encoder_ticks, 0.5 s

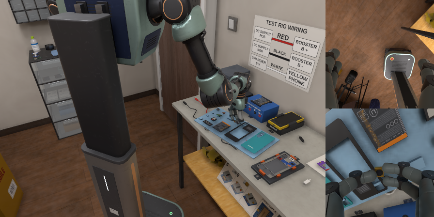R joints 1 22 79 22 -80 -40, 412 -391 43, 0 0 -100, 81 58 0, 8, tips 0 -13 130, 12 12 131, -12 12 131. L joints 26 11 87 11 -114 89, 540 308 251, 0 0 -100, 0 -100 0, 126, tips 0 75 145, 12 -74 147, -12 -74 147. Torso joints 905. Base. Camera -626 -538 775, 74 41 -54, 45 -89 -6
2056,2299,2949,2302,1133,1598,8,0,-13,130,12,12,131,-12,12,131,2349,2174,3042,2172,752,3066,126,0,75,145,12,-74,147,-12,-74,147,905,0,0,2048

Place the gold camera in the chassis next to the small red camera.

1943,2472,2966,2486,1214,1896,0,0,-9,128,12,9,130,-12,8,130,2350,2174,3041,2171,753,3066,126,0,75,145,12,-74,147,-12,-74,147,905,0,0,2048
